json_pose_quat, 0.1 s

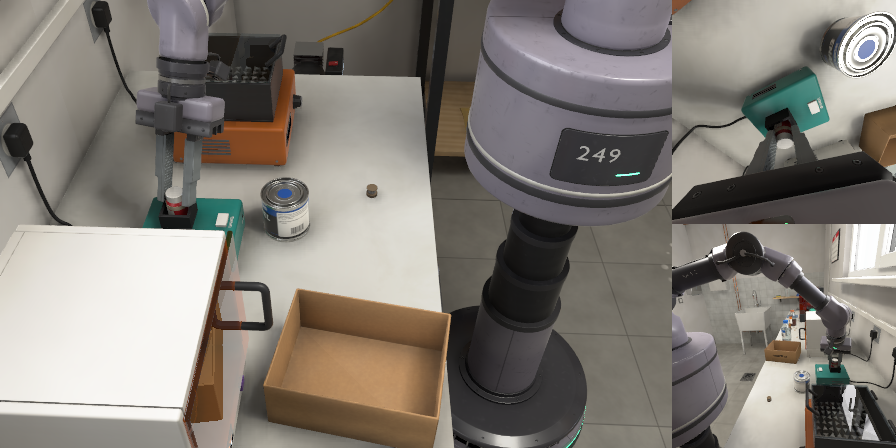R 216 -613 108, 41 -11 -91, 24 97 -1, 27. Camera 914 -352 725, -72 -3 -69, -5 100 0
{"arm": {"position": [0.216, -0.613, 0.108], "rotation": [0.214, 0.118, 0.969, -0.029], "gripper": 0.027}}

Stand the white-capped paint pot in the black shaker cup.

{"arm": {"gripper": 0.052}}
